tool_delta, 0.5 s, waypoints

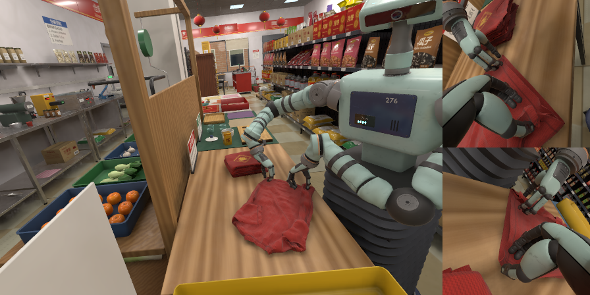R 159 500 827, -1 100 0, 48 0 -87, 18, tips 13 24 105, 18 54 105, 3 54 106. L 272 489 720, 14 98 -14, 78 -20 -59, 34, tips 13 -16 105, 18 -62 105, 3 -63 105. Base. Camera 1333, -4 37 93, 99 10 0

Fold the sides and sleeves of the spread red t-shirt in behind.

R500500501500500500501t500500500i500500500m501501500 L503519501513502500501t500500500i500500500m500499500 B500500500
